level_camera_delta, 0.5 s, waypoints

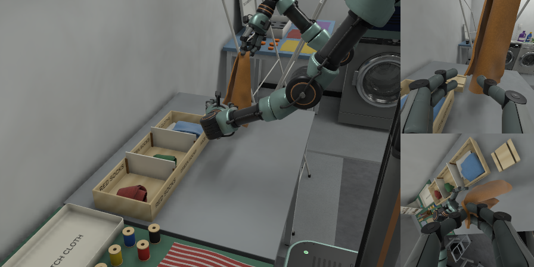R 159 452 1389, -45 83 -34, 61 56 56, 0, tips 0 -7 144, 12 6 146, -12 7 146. L 77 624 1307, 18 15 97, 98 0 -19, 33, tips 0 25 146, 12 -25 147, -12 -25 147. Base. Camera 800, -1 50 87, 100 1 0

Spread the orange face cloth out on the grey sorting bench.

R500500500t500505498i500497499m500495498 L500500500500500500499t500501500i500500500m500500500 B500500500
